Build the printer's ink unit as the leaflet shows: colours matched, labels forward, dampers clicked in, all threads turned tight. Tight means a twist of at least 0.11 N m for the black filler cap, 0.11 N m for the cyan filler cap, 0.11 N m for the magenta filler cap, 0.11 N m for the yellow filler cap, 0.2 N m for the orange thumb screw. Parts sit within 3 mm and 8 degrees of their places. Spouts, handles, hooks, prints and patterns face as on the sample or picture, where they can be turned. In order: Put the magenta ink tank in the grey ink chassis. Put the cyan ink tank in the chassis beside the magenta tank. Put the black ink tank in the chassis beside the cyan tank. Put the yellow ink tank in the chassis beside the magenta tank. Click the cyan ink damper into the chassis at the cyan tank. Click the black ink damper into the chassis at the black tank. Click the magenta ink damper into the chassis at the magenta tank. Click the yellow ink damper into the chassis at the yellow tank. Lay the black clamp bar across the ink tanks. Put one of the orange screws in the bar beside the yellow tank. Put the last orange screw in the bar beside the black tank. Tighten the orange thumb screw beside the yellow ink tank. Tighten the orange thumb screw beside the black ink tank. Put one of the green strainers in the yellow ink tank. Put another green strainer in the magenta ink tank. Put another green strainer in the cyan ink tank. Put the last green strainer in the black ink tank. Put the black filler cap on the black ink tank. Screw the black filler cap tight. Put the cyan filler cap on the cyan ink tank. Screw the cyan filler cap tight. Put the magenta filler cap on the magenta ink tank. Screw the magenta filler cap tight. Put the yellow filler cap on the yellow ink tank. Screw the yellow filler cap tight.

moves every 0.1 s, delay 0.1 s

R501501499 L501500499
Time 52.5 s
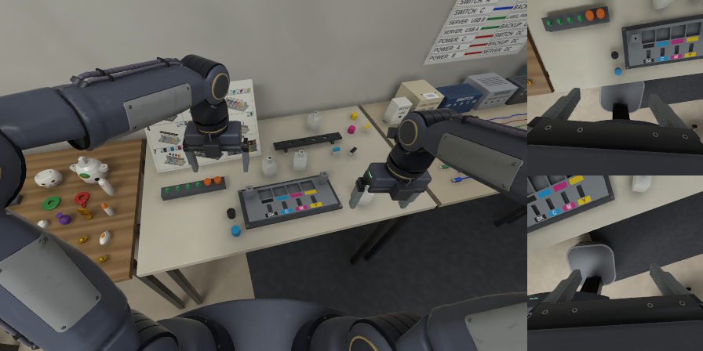C552 R570630332500600500600500502110e584540261 L476619349500600500600500502110e439541284 E499551

B501498501
B505492503
B511484506
B517476509
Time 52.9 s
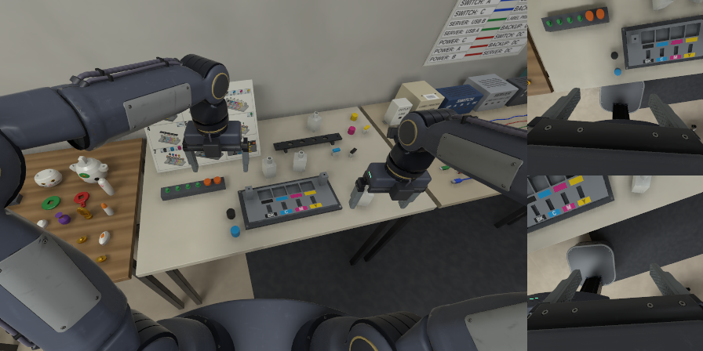C552 R570630332501600500600499502110e585540262 L476618350500600500600500502110e440541285 E499551

B522469511
L502501500 B527462514
B530457516
B534452518
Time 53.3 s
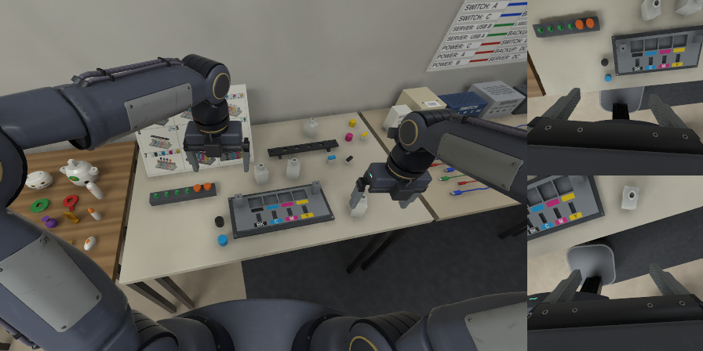C552 R570630332500600500600500502110e584540262 L476619349500600500600500502110e440541285 E499551

B537447520
B540443521
B542441522
B542440521
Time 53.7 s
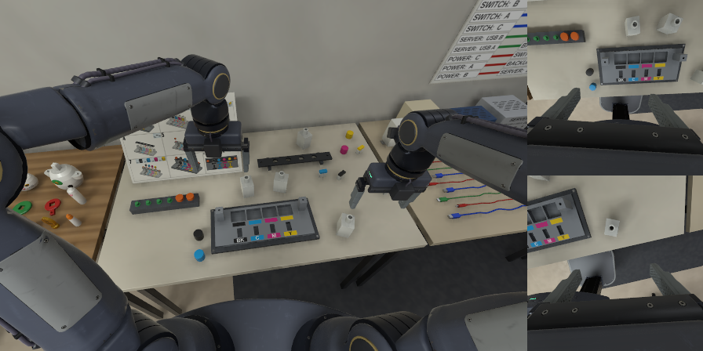C551 R569630333500600501600500502110e582540264 L475618350500600501600500502110e437542287 E499551

R497503506 B541440520
B542441522
B541443522
B536450520
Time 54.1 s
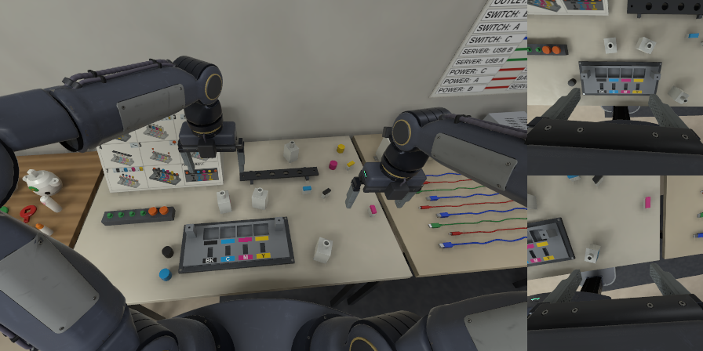C552 R566630332500600500600500502110e579540261 L472619349500600500600500502110e434542283 E499551

B533454518
B530458516
B526464513
B521471511
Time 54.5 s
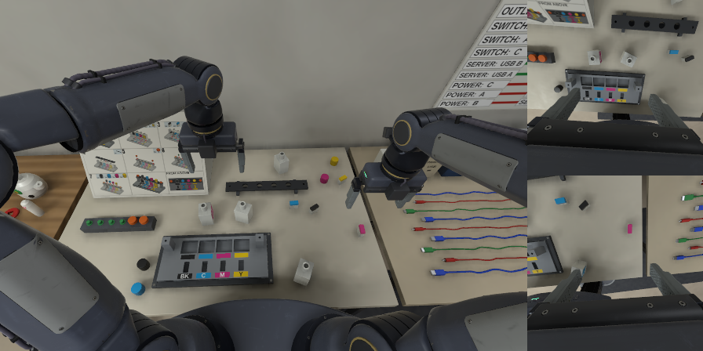C552 R566630332500600500600500502110e579540261 L472619349500600500600500502110e434542283 E499551

B515478508
B510486505
B505493503
hold
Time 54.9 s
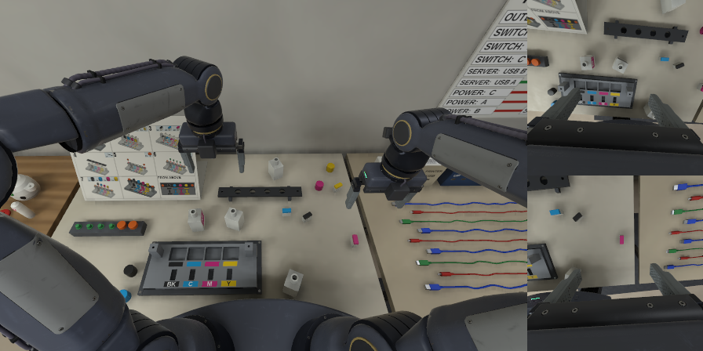C552 R566630332500600500600500502110e579540261 L472619349500600500600500502110e433541283 E499551

hold
hold
hold
E500501
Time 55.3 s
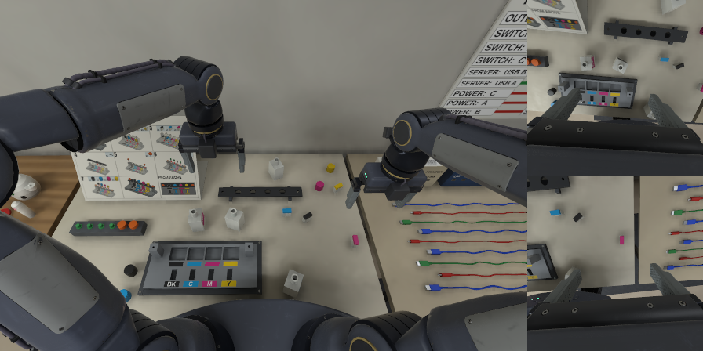C552 R567630332500600500600500502110e580540262 L472619349500600500600500502110e434542283 E499551

E501509
E502522
E502528
hold
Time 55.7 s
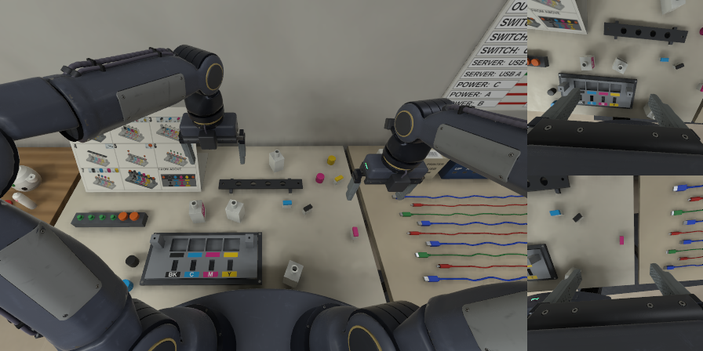C555 R567629332500600500600500501110e580539262 L473618350500600500600500501110e434541284 E500555

hold
hold
hold
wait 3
L496507499500497500460
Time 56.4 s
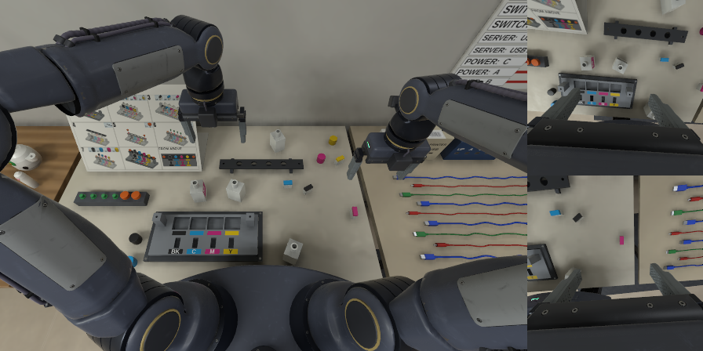C558 R567629332500600500600500501110e580539262 L473617350500600500600500501110e435540285 E500557

L491515499500493500460
L484526499500487500460
L479533499500483500500
L477538500500481500460
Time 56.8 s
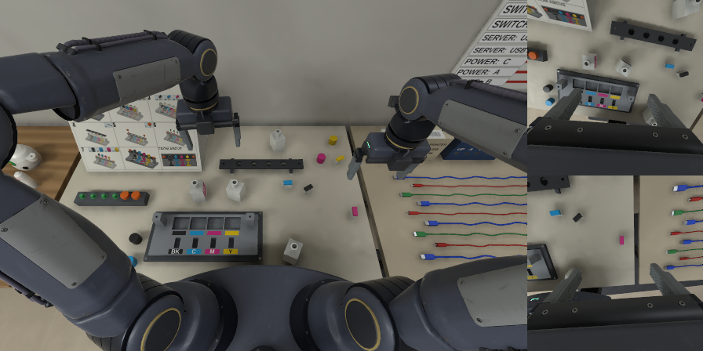C558 R567629332500600500600500501110e580539262 L468627350500600499598500518092e434540286 E500557

L477539500501481500460
L476540499501480500460
L477540499500480500473
L477541500500480500500
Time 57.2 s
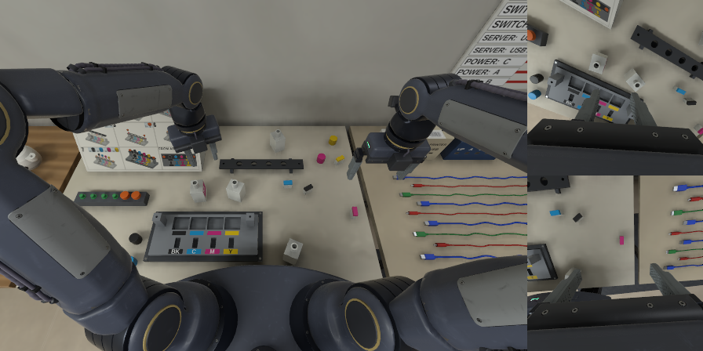C558 R567629332500600500600500501110e580539262 L458643351500600500590500544036e433542290 E500557

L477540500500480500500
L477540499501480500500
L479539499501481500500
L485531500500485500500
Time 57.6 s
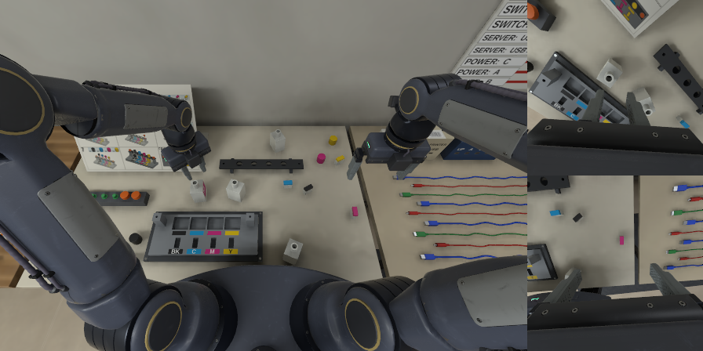C558 R567629332500600500600500501110e580539262 L449659351500600500574500568036e434546297 E500557

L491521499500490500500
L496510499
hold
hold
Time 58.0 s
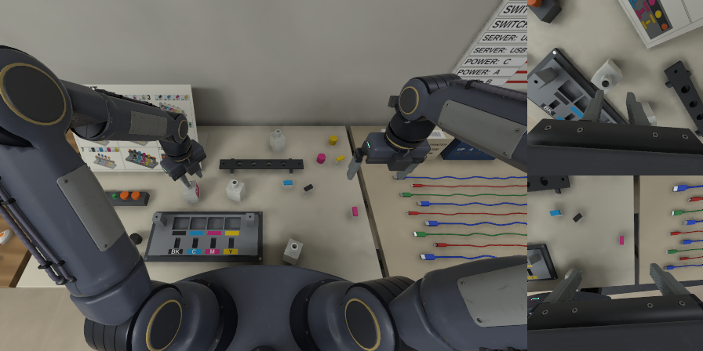C558 R567629332500600500600500501110e580539262 L447665351500600500567500574036e434548301 E500557

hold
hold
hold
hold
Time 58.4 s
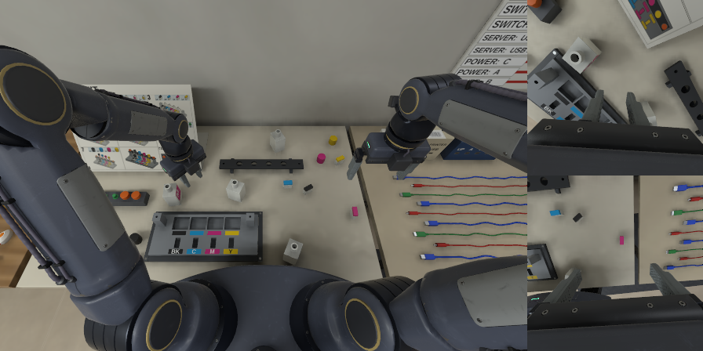C558 R567629332500600500600500501110e580539262 L447665351500600500567500574036e434548301 E500557

L496500499500497500500
L490499498500493500500
L482498497500489500500
L477498495500485500500
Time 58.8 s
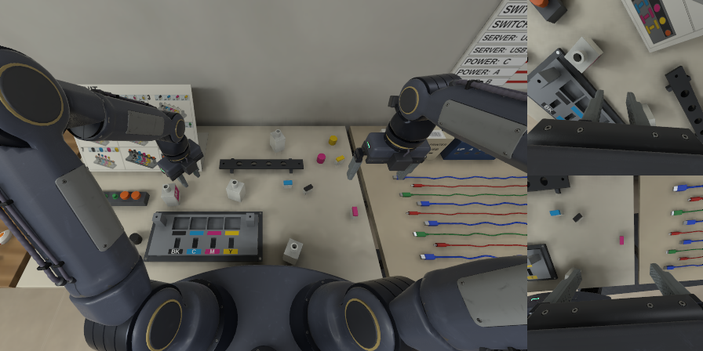C558 R567629332500600500600500501110e580539262 L443664350500600500561500580036e433547299 E500557

L473498495500482500500
L473498495500482500500
L473499495500482500500
L474501495500483500500
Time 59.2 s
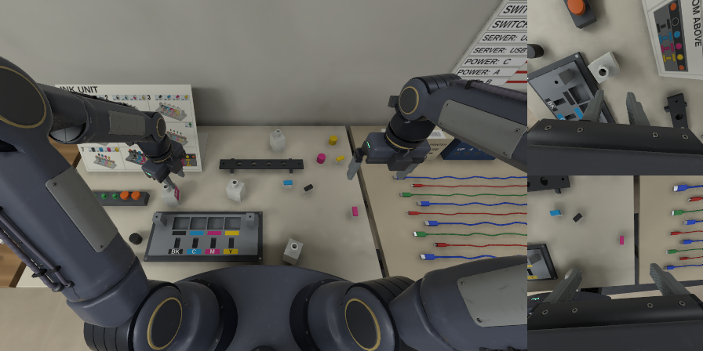C558 R567629332500600500600500501110e580539262 L432663348500600500538500592036e430546297 E500557

L481504496500487501500
L489506498500492501500
L496505499500496500500
L498502499
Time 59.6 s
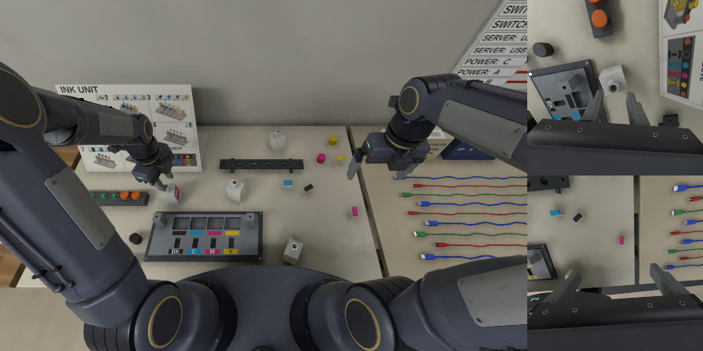C558 R567629332500600500600500501110e580539262 L426665347500600500525500597036e429547297 E500557

hold
hold
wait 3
L501501499
hold
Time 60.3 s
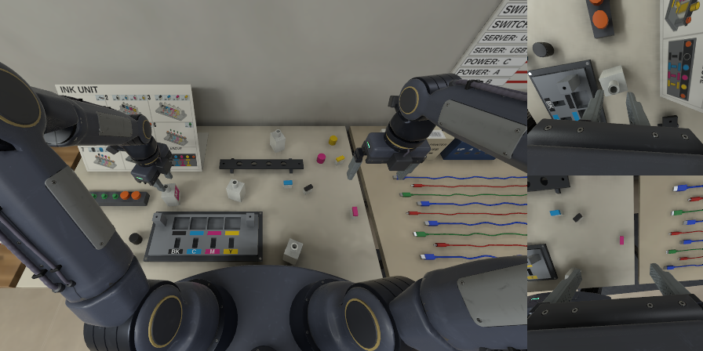C558 R567629332500600500600500501110e580539262 L426665347500600500525500597036e429547297 E500557

hold
hold
L497508498
L495516497
L496521497
